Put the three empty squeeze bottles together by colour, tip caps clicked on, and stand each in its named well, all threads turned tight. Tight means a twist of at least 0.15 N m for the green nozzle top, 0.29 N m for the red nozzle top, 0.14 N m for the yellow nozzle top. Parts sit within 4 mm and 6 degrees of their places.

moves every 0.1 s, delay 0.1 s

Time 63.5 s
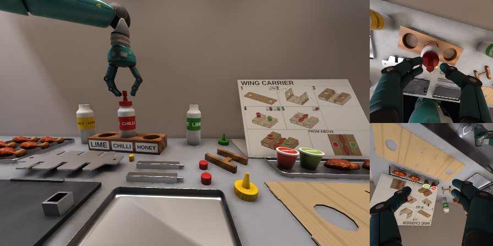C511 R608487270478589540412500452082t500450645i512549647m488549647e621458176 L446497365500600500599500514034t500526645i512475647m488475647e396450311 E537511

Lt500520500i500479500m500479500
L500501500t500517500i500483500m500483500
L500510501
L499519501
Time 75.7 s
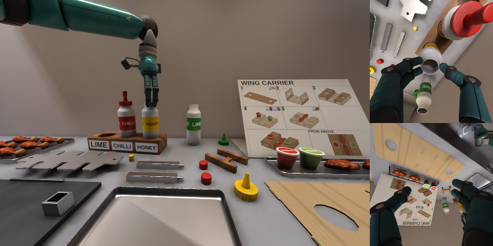C511 R608487270478589540412500452082t500450645i512549647m488549647e621458176 L468505363499600498457501590033t500525645i512474647m488475646e408452321 E537511

L492486483500494500500t500502500
L487497470501490500500t500502500m500499500
L486512461501486500500
L491530462500484499500
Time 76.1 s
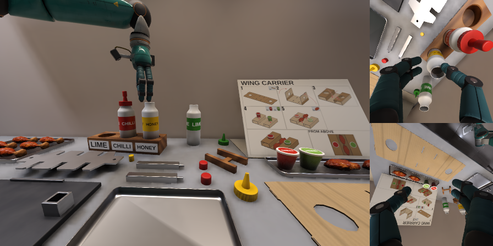C511 R608487270478589540412500452082t500450645i512549647m488549647e621458176 L464502354499600500447500585038t500528645i512473647m488473646e403451317 E537511

L497543470500485499500
L500550483500488500500
L500549494500491500500
L500540501500494499500
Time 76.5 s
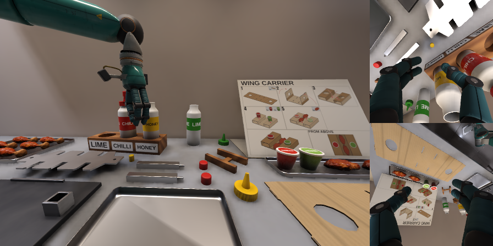C511 R608488270478589540412500452082t500450645i512549647m488549647e621458176 L463520343499600500431500572039t500529645i512473647m488473646e396452312 E537511

L499529503500496499500
L499519504
L499513503
L500507502500500500500
